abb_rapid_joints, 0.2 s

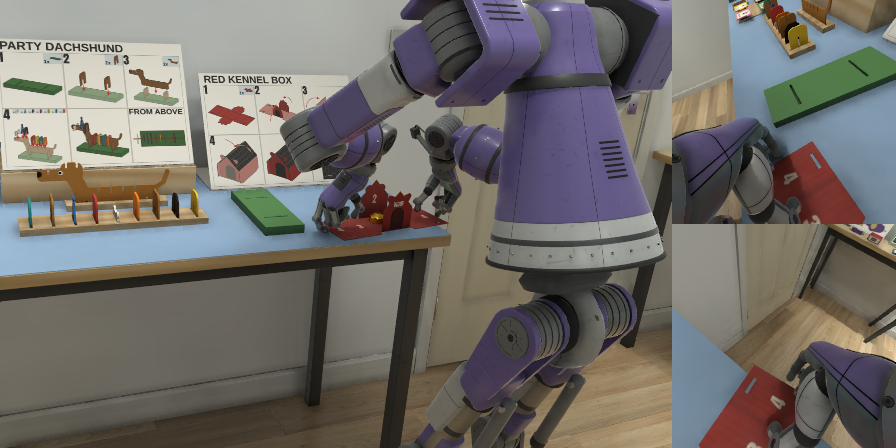R joints 32 13 -23 95 -2 -100 110, 463 -175 12, 16 35 -92, 8 -94 -34, 39, tips 15 9 116, 15 84 116, 6 43 74, -10 40 66. L joints 63 24 -76 91 35 -96 156, 457 81 17, 17 -34 -92, -4 -94 34, 40, tips 15 -9 115, 15 -84 116, 6 -44 74, -10 -41 66. Torso joints 500. Base. Camera -802 951 578, 78 -53 -34, -53 -84 9
T_ROB_R: MoveAbsJ [31.6,12.9,-22.6,94.7,-1.8,-100.4,109.8], vmax, fine, tool0;
T_ROB_R: g_MoveTo 39.4;
T_ROB_R: Set_thumb [14.8,9.2,115.6];
T_ROB_R: Set_index [14.7,84.0,116.5];
T_ROB_R: Set_middle [6.0,43.3,74.4];
T_ROB_R: Set_ring [-9.8,40.1,66.2];
T_ROB_L: MoveAbsJ [62.7,23.8,-75.7,90.6,34.5,-96.4,155.8], vmax, fine, tool0;
T_ROB_L: g_MoveTo 39.7;
T_ROB_L: Set_thumb [15.4,-9.3,115.3];
T_ROB_L: Set_index [14.9,-84.1,116.2];
T_ROB_L: Set_middle [6.5,-43.9,74.4];
T_ROB_L: Set_ring [-10.3,-40.6,65.9];
Set_torso [499.8];
Set_base [0.0,0.0,0.0];

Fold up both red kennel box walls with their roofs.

T_ROB_R: MoveAbsJ [31.6,12.5,-22.9,94.3,-2.2,-100.1,110.1], vmax, fine, tool0;
T_ROB_R: g_MoveTo 39.8;
T_ROB_R: Set_thumb [14.8,8.8,115.7];
T_ROB_R: Set_middle [6.0,43.3,74.7];
T_ROB_R: Set_ring [-9.6,40.1,66.4];
T_ROB_L: MoveAbsJ [62.8,23.2,-75.7,90.1,34.5,-96.5,155.9], vmax, fine, tool0;
T_ROB_L: g_MoveTo 39.9;
T_ROB_L: Set_thumb [15.3,-8.8,115.6];
T_ROB_L: Set_index [14.9,-84.3,116.3];
T_ROB_L: Set_middle [6.5,-43.9,74.5];
T_ROB_L: Set_ring [-10.3,-40.2,65.3];
Set_base [0.0,0.1,0.0];
